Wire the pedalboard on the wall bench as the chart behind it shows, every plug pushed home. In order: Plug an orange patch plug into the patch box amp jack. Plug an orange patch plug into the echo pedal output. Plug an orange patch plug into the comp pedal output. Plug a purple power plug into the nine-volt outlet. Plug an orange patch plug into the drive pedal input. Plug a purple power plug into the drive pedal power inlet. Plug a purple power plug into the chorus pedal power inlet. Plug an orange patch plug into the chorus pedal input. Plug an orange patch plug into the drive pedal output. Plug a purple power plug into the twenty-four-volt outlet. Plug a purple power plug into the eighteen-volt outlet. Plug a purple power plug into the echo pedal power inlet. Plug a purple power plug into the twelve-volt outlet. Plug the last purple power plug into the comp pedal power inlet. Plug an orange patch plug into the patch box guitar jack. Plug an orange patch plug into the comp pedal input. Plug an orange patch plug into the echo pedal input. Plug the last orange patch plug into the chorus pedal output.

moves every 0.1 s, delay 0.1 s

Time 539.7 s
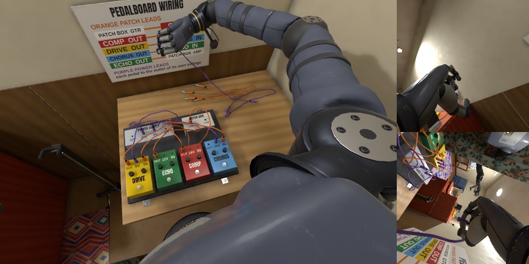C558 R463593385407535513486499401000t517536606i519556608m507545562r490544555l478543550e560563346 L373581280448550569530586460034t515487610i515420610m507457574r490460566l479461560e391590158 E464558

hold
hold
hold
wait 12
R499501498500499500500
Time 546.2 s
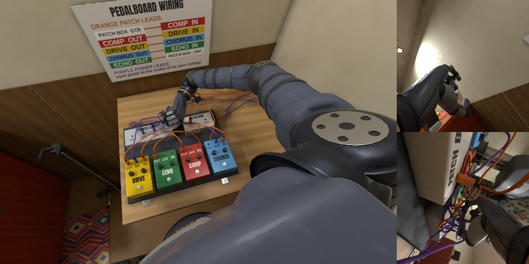C558 R462648344413535466536498407000t516536607i523555609m507545562r490543555l478542550e544588341 L373580280448550569530586460034t515487610i515420610m507457574r490460566l479461560e391590157 E464558

R496504494
R493509489
R495509491
R499507497
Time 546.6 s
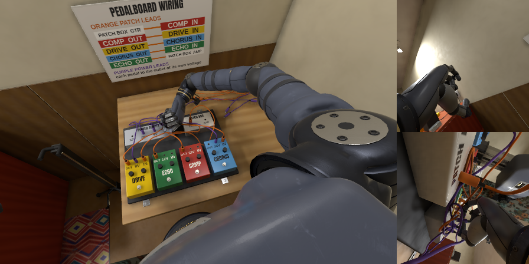C558 R461650342413535466536498407000t516536607i523555608m507545562r490544556l478542551e543589341 L373580280448550569530587460034t515487610i515420610m507457574r490460566l479461560e390590158 E464558

R500505500
R500504500
R501503501
R502501502
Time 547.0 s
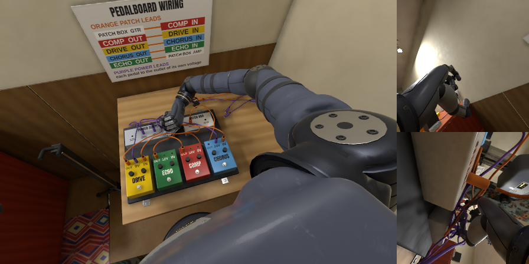C558 R461653341413535466536498407000t516536607i523555608m507545562r490544556l478542551e542590340 L373580280448550569530586460034t515487610i515420610m507457574r490460566l479461560e390590158 E464558

R502500502
R502500502
R502501502
R502501502
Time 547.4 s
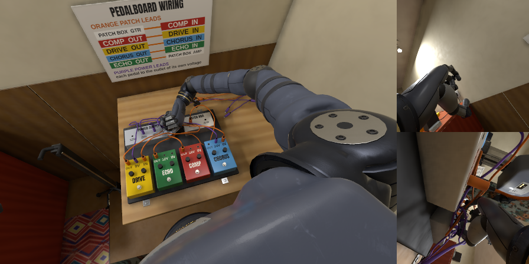C558 R461653342413535466536498407000t516536607i523555608m507545562r490544556l478542551e542590340 L373580280448550569530586460034t515487610i515420610m507457574r490460566l479461560e390590158 E464558

R502501502
R503501502
R502501503t503512493i498489493m500500501
R501501504t504514492i498487492
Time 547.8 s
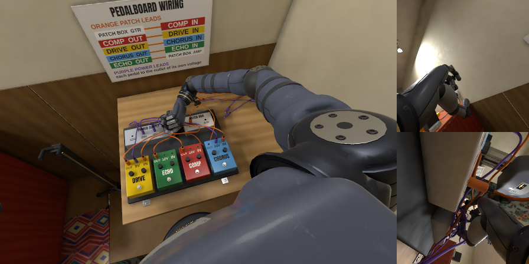C558 R462653343413535466536498407000t516536607i523555608m507545562r490544556l478542551e542591340 L373580280448550569530587460034t515487610i515420610m507457574r490460566l479461560e391590158 E464558

R500501503t504516490i500485490
Rt503515492
Rt503515491
R500501501t503517490i504483488
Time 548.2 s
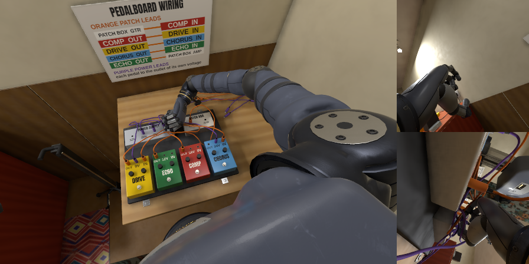C558 R462653344413535465536498407000t517536606i519555609m507545563r490544556l478542551e541591340 L373580280448550569530586460034t515487610i515420610m507457574r490460566l479461560e390590158 E464558

Rt503513493i503486492m500500499r500500499l500501499
R500501500t502511494i502488493
Rt502514492i503485491
R500503501t503516491i503484489l501500500
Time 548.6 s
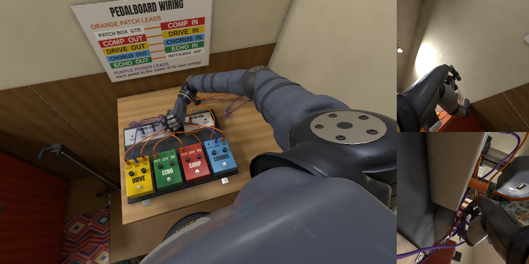C558 R462653344413535465536498407000t517536606i519555609m507545562r490543555l478542550e541591340 L373580280448550569530587460034t515487610i515420610m507457574r490460566l479461560e390590158 E464558

R500506503t503518489i502482487m500500501
R499507503t504520487i504480485r500500501
R499508503t504521487
R500509502
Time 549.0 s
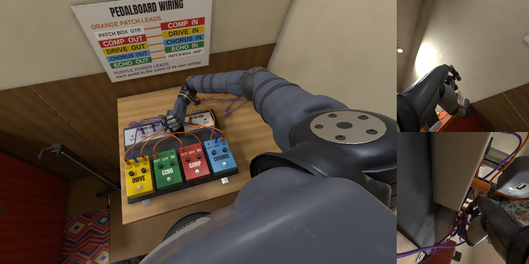C558 R462654344413535465536498407000t516537606i518556609m507545562r490543555l478542550e540592340 L373580280448550569530587460034t515487610i515420610m507457574r490460566l479461560e390590158 E464558

R500511503i505479485
hold
hold
hold
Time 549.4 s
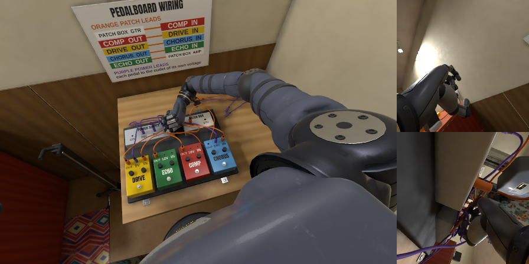C558 R461655345413535465536498407000t515538606i518556609m507545563r490543556l478542550e538592340 L373580280448550570530587460034t515487610i515420610m507457574r490460566l479461560e390590159 E464558

R501510504
R501510505
R502510505
R503510505
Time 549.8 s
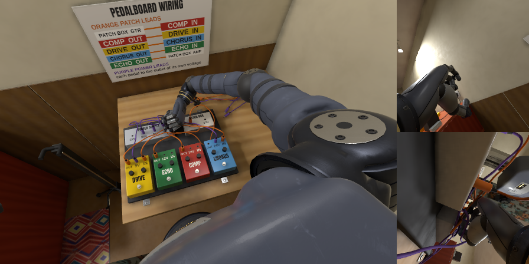C558 R461655345413535465536498407000t515538606i518556609m507545563r490543556l478542550e538592340 L373580280448550570530587460034t515487610i515420610m507457574r490460566l479461560e390590159 E464558

hold
R502510505
R500510504
R498509503
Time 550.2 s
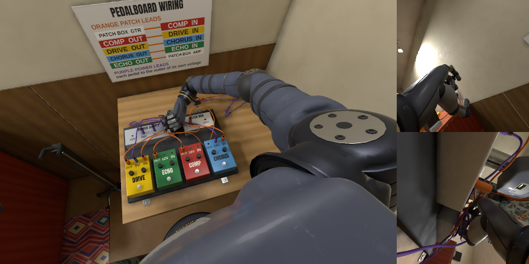C558 R462655346413535465536498407000t515538606i518557609m507545563r490543556l478542550e538593340 L373580280448550570530587460034t515487610i515420610m507457574r490460566l479461560e390590159 E464558

R496509503
R495509502
hold
R497510503
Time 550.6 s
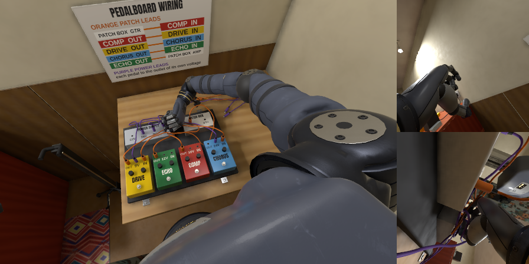C558 R461655345413535465536498407000t515538606i518557609m507545563r490543556l478542550e537593340 L373580280448550570530587460034t515487610i515420610m507457574r490460566l479461560e390590159 E464558

R498510503
R500510503
hold
hold
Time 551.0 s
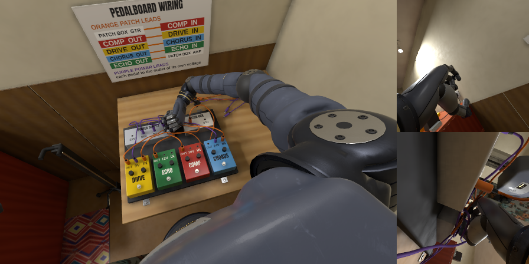C558 R461655346413535465536498407000t515538606i518557609m507545563r490543556l478542550e537593340 L373580280448550570530587460034t515487610i515420610m507457574r490460566l479461560e390590159 E464558

hold
R500510504
R501510504
R502510505
R503510505
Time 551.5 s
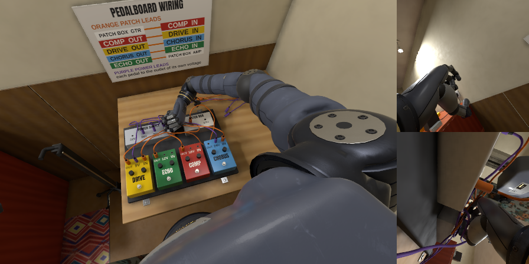C558 R462655346413535465536498407000t515538606i518557609m507545563r490543556l478542550e537593340 L373580280448550570530587460034t515487610i515420610m507457574r490460566l479461560e390590159 E464558

R502511505
hold
R500511504
R498511503
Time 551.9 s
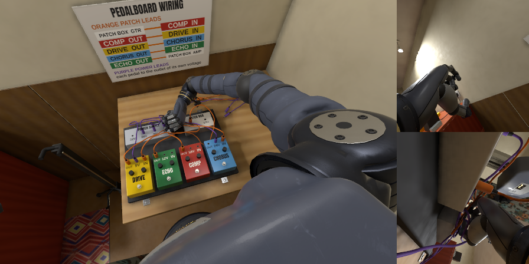C558 R462655346413535465537498407000t514539606i518557609m507545563r490543556l478542550e537593340 L373580280448550570530587460034t515487610i515420610m507457574r490460566l479461560e390590159 E464558

R496511503
R494511502
hold
hold
